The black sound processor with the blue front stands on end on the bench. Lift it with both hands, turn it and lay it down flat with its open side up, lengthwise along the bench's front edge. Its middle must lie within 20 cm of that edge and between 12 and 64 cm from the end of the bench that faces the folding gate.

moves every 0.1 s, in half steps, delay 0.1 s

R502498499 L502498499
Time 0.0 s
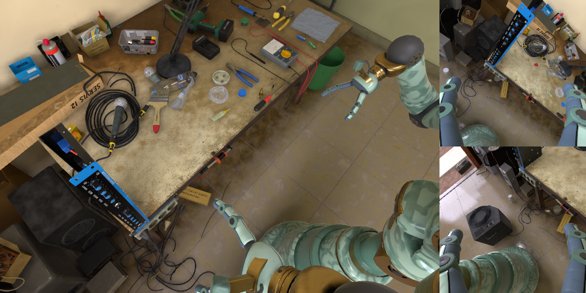C562 R572623347431561462473528592083t500451596i500549597e646641355 L499580261437566541520463591083t500550596i500451597e537587192

R502502499 L502502499
R503510501e510502508 L503510501e500510500
R503522501e516506513 L504522499e500522500
R503532501e517516515 L503532501e500532500
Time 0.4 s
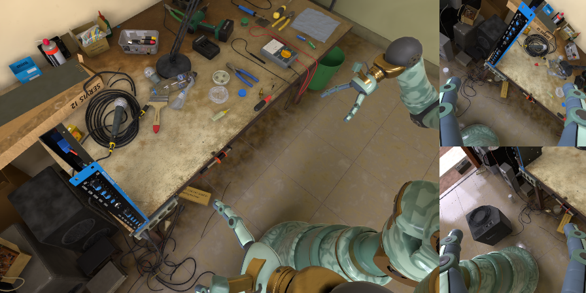C562 R572625347431561462473528592083t500450596i500549597e647641356 L498582261437566541520463591083t500550596i500451597e538587192

R502542499e517524510 L502540499e505532497
R503550498e517530508 L502550499e513528491
R503552498e516534506 L503550498e514530493
R503546501e508534509 L503546498e506536498
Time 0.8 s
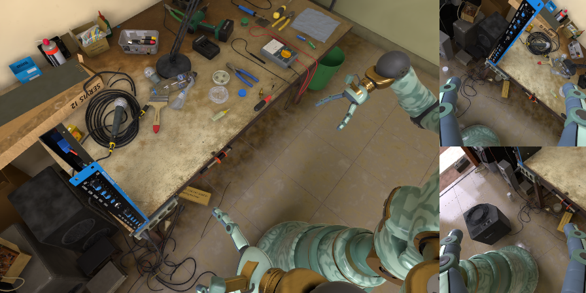C562 R572635346431561462473528592083t500450596i500549597e651646358 L498592261437566541520463591083t500550596i500451597e540593190

R501542502e506534508 L502544499e503538501
R502542499e507532507 L500544500e504536499
R502542499e506534505 L502542499e504534499
R502540499e504532507 L504538499e503534501
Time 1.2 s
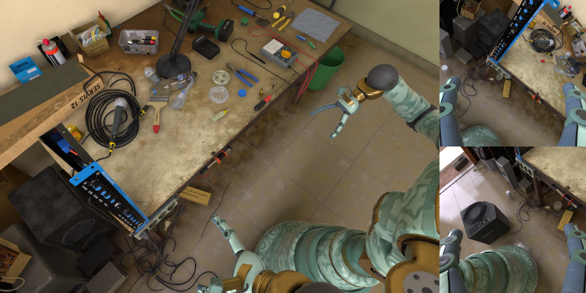C562 R572644347431561462473528592083t500450596i500549597e653654359 L498601261437566541520463591083t500550596i500451597e541601190

R503536501e503532508 L504536499e501536502
R503538501e503532508 L502538499e503536501
R502540499e506532508 L502540499e504536499
R503542498e506532508 L503540498e504536499
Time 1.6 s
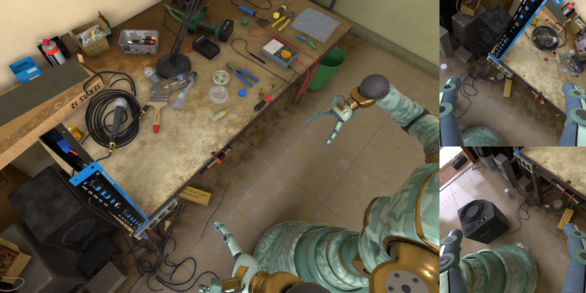C562 R572654347431561462473528592083t500450596i500549597e654661361 L498611261437566541520463591083t500550596i500451597e543609189

R502542499e504534507 L503542498e504536499
R502540499e504532507 L502540499e504534499
R502538499e504530507 L502540499e506532501
R503538501e506530508 L502538499e504534502
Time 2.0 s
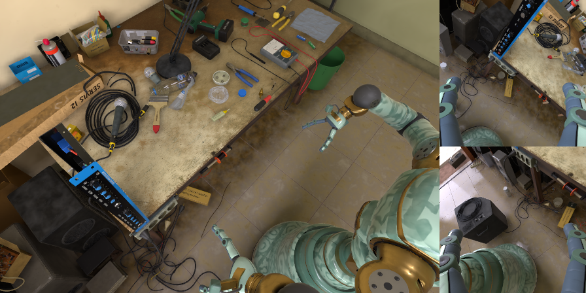C562 R572663347431561462473528592083t500450596i500549597e656668362 L498620261437566541520463591083t500550596i500451597e544616189

R504540499e506530508 L503540498e506536501
R503538498e507528510 L503538498e506536501
R502532499e503522512 L503530498e502534503
R502520499e503512512 L503520498e502526503
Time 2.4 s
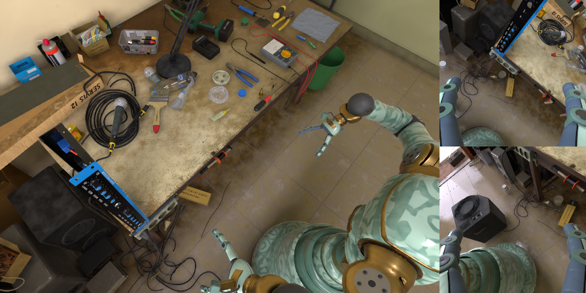C562 R572671347431561462473528592083t500450596i500549597e657674364 L498628261437566541520463591083t500550596i500451597e546624189

R502508499e506500508 Le503510501
Re505494504
hold
hold
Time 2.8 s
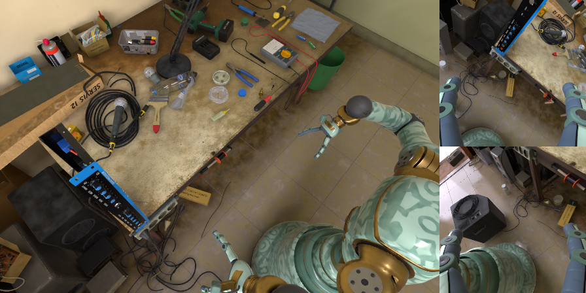C562 R572673347431561462473528592083t500450596i500549597e658675366 L499630261437566541520463591083t500550596i500451597e547627189

hold
L504504502502500496500
L507508507506502491500
L510514515511504480500
L514518524519504470500e486504507
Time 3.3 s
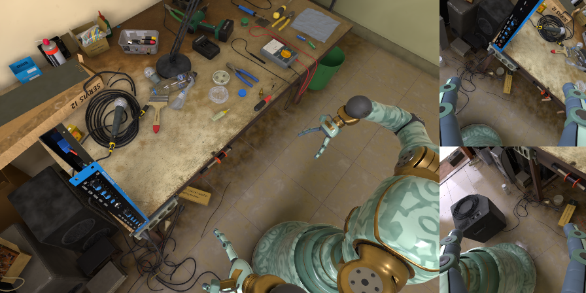C562 R572673347431561462473528592083t500450596i500549597e658675366 L499631262440567543519459589083t500550596i500451597e546627189

L520522533523506460500e484502508
L527522540528506452500e480506509
L532520544533504441500e475510512
L537516547537504429500e470514516
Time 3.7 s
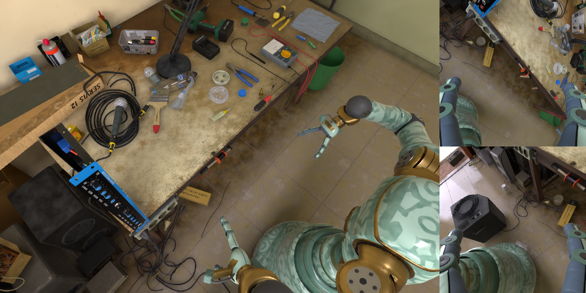C562 R572673347431561462473528592083t500450596i500549597e658675366 L504636270465573558506439579083t500550596i500451597e543628191

L539508551538502421500e469518514
L539498551539498411500e466520518
L535488548539496401500e468524517
L525476544541494393500e469528519
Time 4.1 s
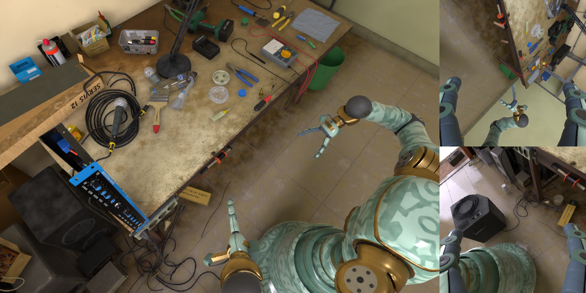C562 R572673347431561462473528592083t500450596i500549597e658675366 L513637281508561579463429560083t500550596i500451597e537631194

L510464539541490385500e471532517
L492458534536490379500e470536523
L471456529534490373500
L447462522531490368500
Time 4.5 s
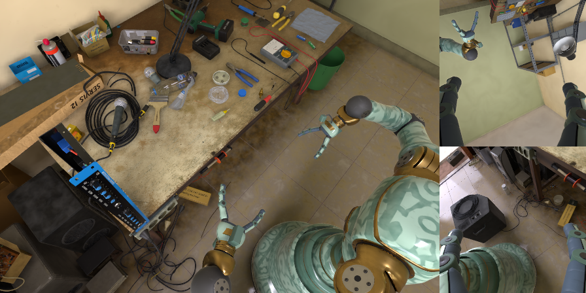C562 R572673347431561462473528592083t500450596i500549597e658675366 L513629290537514592412473540083t500550596i500451597e530638198

L424474513529492364500
L407492505528492363500
L393514500525494362500
L387538494526496364500
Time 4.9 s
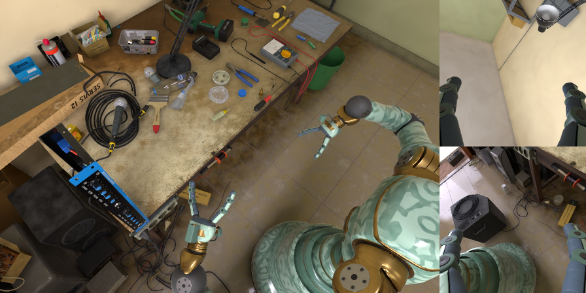C562 R572673347431561462473528592083t500450596i500549597e658675366 L498624293522468592419546536083t500550596i500451597e525646202

L387562490525496367500
L392586487526496371500
L404602483528496377500
L417614481529496386500
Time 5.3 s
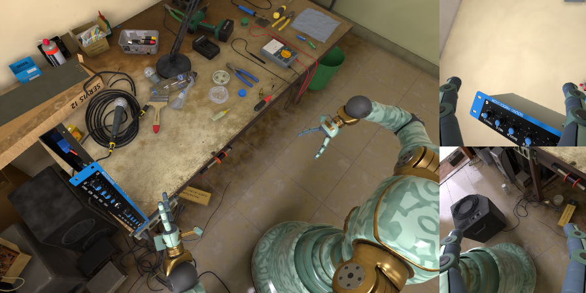C562 R572673347431561462473528592083t500450596i500549597e658675366 L470640291470452582500587550083t500550596i500451597e524656206

L434620482527496394500
L452622482527496402500e505536511
L467616484527496412500
L480606485526496424500
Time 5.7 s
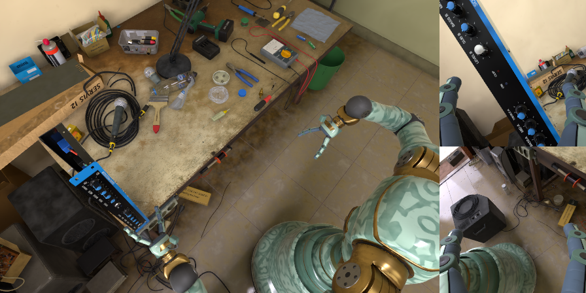C562 R572673347431561462473528592083t500450596i500549597e658675366 L457663287440470574551557564083t500550596i500451597e525665208

L488594486521494435500
L495578489519494446500
L502562492515496458500
L503546493510498469500
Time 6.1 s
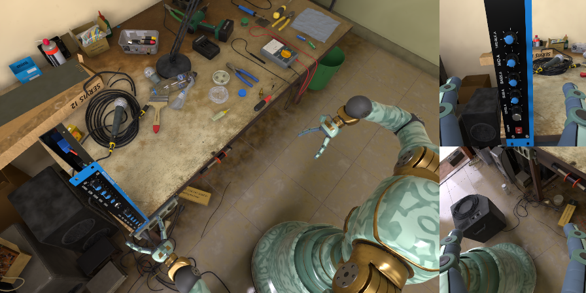C562 R572673347431561462473528592083t500450596i500549597e658675366 L453686284427494568567511573083t500550596i500451597e526671210

L504526495506498481500
L503510498
hold
hold
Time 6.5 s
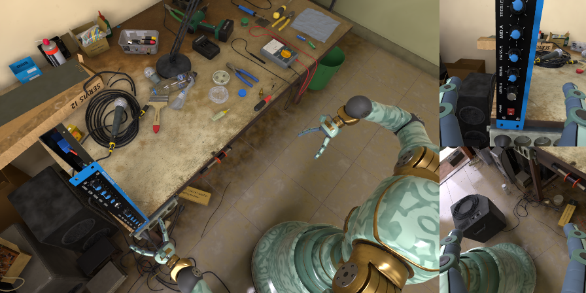C562 R572673347431561462473528592083t500450596i500549597e658675366 L454692283426500567567500574083t500550596i500451597e527673210

L502496499500500500500
hold
E501496
E508476
E517445
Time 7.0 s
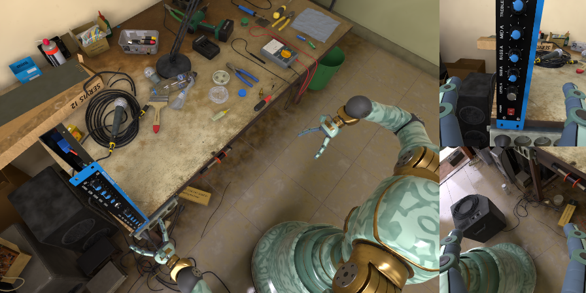C562 R572673347431561462473528592083t500450596i500549597e658675366 L454691283426500567567500574083t500550596i500451597e527673210

E527415
E531401
E529409
E520437
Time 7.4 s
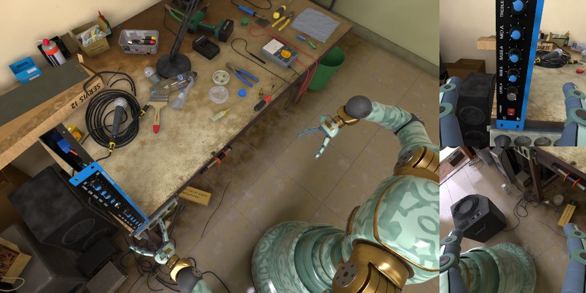C562 R572673347431561462473528592083t500450596i500549597e658675366 L454691283426500567567500574083t500550596i500451597e527673210

hold
hold
hold
hold
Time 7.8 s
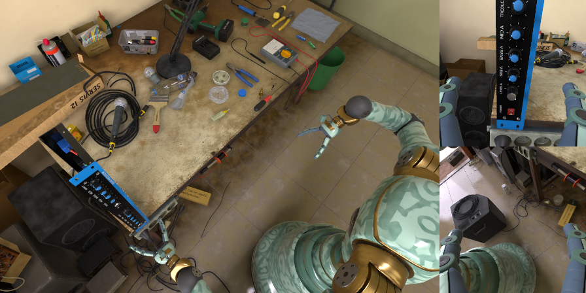C562 R572673347431561462473528592083t500450596i500549597e658675366 L454691283426500567567500574083t500550596i500451597e527673210

hold
hold
R499496498503498501500t500502500i500497500 L496498506500498500500t500498500i500504500
R492492497508496503500t500505501i500494502 L489498514500496500500t500495500i500505500
R480486496517492503500t500517504i500475504 L479496525500492500500t500495500i500505500
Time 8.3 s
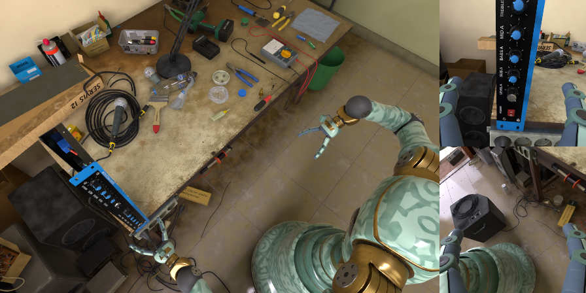C562 R571673346431561462472526592083t500452597i500547597e658675366 L453691284425500566566500575083t500548597i500453597e527674211

R470482496521486503500t500504501i500496501 L471496533500490500500t500496501i500506501
R463478495526484503500t500514502i500478501 L466496536500492500500t500485502i500523502
R461476492529484506500t500494497i500510496 L465498534500494500500t500497501i500506501
R461474492529482506500t500505500i500491500 L471498527t500486501i500521500
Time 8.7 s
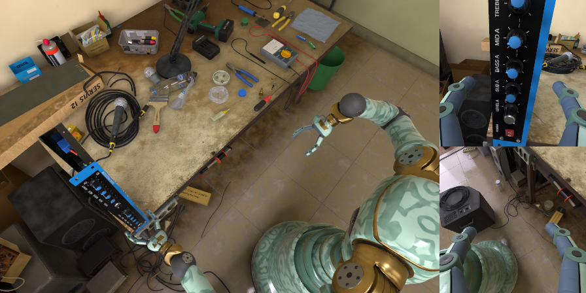C562 R564669346433566466463510592055t500464599i500531600e648674371 L446691291421500562562500579060t500537598i500467599e524677219

R463474491529482506500t500491497i500514497 L476496520t500503498i500494498
R463474491531482505500 L484496512t500502498
R461474492531484505500 L491496509t500499499i500506498
R461474492529484504500 Lt500493500i500514498
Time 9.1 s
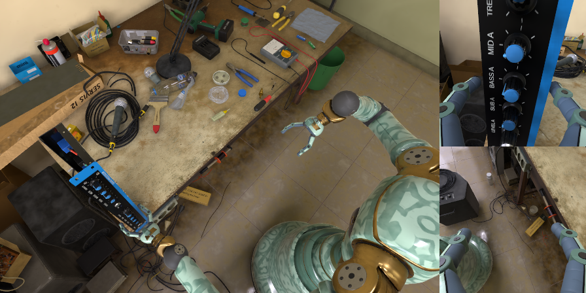C562 R555664344434570473451487586073t500457597i500541598e632672375 L441691295421500561561500579060t500537597i500466598e521679227

R463474491529482504500 Lt500490500i500518498
R467478491525484506500 Lt500496499i500499500
R474482492520488506500 Lt500487498i500518495
R484486494514492502500 L504498498t500474494i500536484
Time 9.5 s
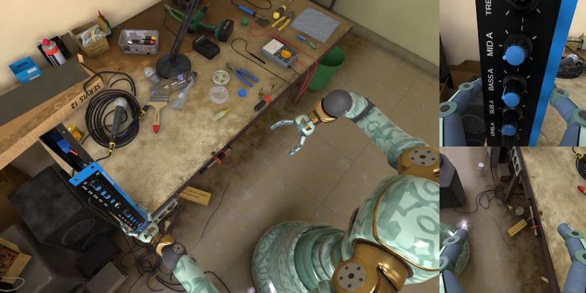C562 R548660343435572478443471577077t500455596i500544597e619668376 L440691296421500561561500579048t500532597i500474597e521679228

R491490495510494502500 Lt500464487i500546470
R497494499 Li500544471
Lt500463485i500544469
hold
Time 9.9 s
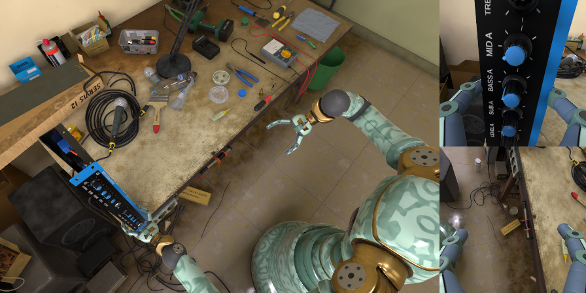C562 R545658342434573481440464571077t500455596i500544597e615666376 L441691296421500561561499579043t500530596i500476597e521680228

hold
hold
hold
R504498498
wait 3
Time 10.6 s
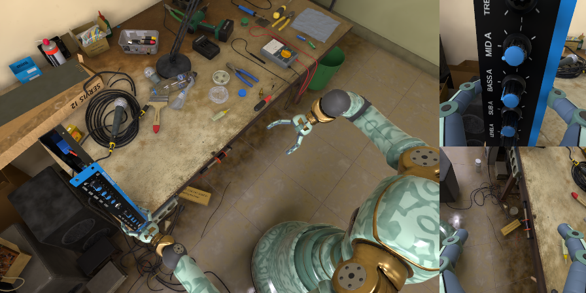C562 R545658342434573481440464571077t500455596i500544597e615666376 L441691296421500561561500579043t500530596i500475597e521680228

R499496498504498500500 L504498500498498501500
R491492495507496501500 L504496500497498503500
R481486491514492502500 L505496502497500503500
R473480490521488503500 L507496506497500503500
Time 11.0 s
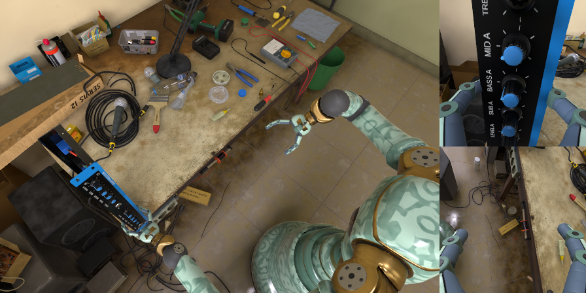C562 R544657341434573482438462569077t500455596i500544597e613666376 L441691296421500561561501579043t500529596i500475597e521679227

R466476489527484505500 L510496507494500507500
R464474488529482506500 L510496507494500507500t500466487
R462472489531482505500 L510496507494500505500
R461472487531482505500 L510494507494500505500
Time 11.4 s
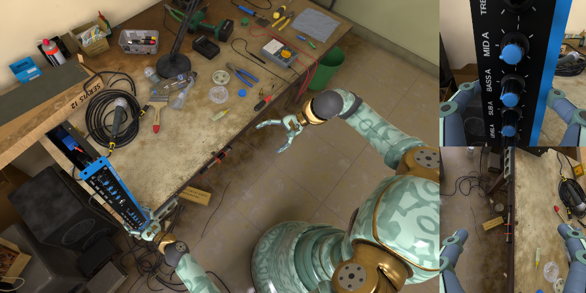C562 R536652339434574489433447551077t500455596i500544597e604660375 L442691297421499561561506579043t500529596i500475597e521679227

R461474487529482504500 L510494507494500507500
R463474486529482504500 L510496507494500507500
R464474488529484506500 L510496507494500507500
R464474488529484506500 L510496507494500505500
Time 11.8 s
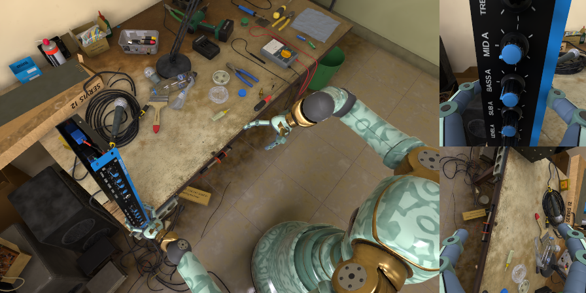C562 R527646337432573497429436529077t500455596i500544597e595653372 L443691298421498561560512579043t500529596i500475597e521678227

R462472489529482506500 L510496507492500506500
R462472489529482506500 L510496507493500508500
R464474488529482504500 L510496507494500507500
R463474486529482504500 L510498507494500505500
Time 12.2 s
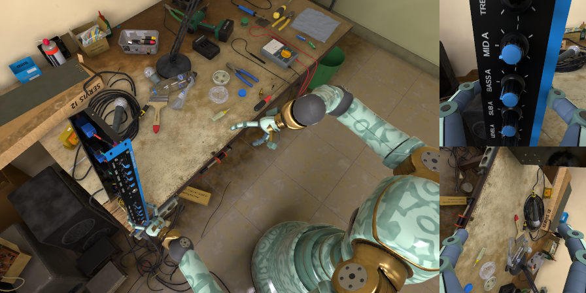C562 R519642335429571503430430508077t500455596i500544597e588647368 L445691300421498561560518578043t500529596i500475597e520678227

R463474486529482506500 L509498505494500505500
R462474489529484506500 L509498505494500507500
R462474489529484506500 L510498507494500507500
R464472488529482506500 L510498507494500505500
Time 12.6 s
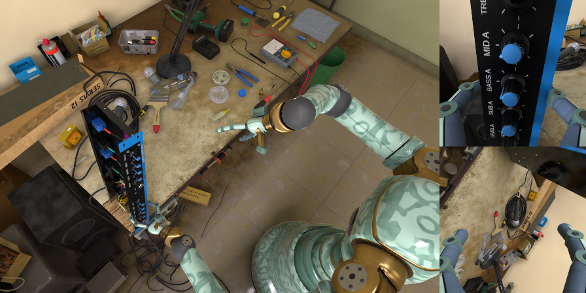C562 R509635332426566509433428480077t500455596i500544597e582640363 L446691301421497561558525577043t500529596i500475597e520678227

R464472488530482504500 L510498507494500505500
R464474488530482504500 L509498505494500507500
R463474486529482506500 L509498505494500507500
R462474489529484506500 L509498505494500505500
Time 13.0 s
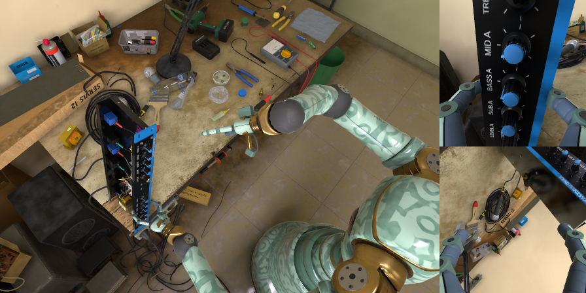C562 R500630329422561513440434456077t500455596i500544597e578634358 L447691303421496561557531576043t500529596i500475597e520678228

R462474489529484506500 L509498505495500504500
R464474488529482504500 L509498505495500504500
R464474488521486503500 L506498504495500504500
R464474488514492502500 L506498504
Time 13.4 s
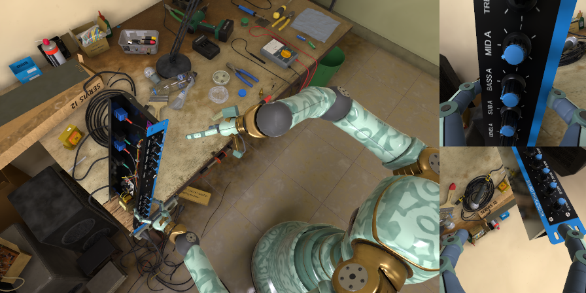C562 R491625327418555516449443436077t500455596i500544597e574629352 L449691304421496562557536574043t500529596i500475597e520678228

R472478491508496503500 L505498502499498503500
R481484493
R492492497
hold
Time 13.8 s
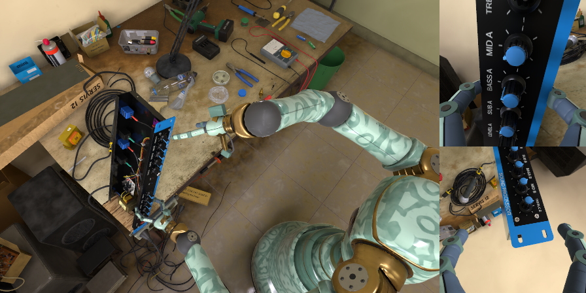C562 R485621325417554516451446432077t500455596i500544597e571626345 L449691304421496562556538574043t500529596i500475597e520678228

hold
hold
hold
R492500497t500502500i500499500
R480504494501498497500t500501500
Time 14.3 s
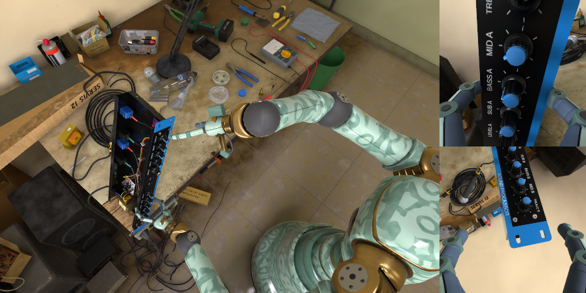C562 R485621325417554516451446432077t500455596i500544597e571626345 L449691304421496561556538574043t500529596i500475597e520678228

R462512494503498497500
R452520496503498497500t500503500i500497499
R456522501504498498500t500509502i500487502
R467520504t500504500i500497500
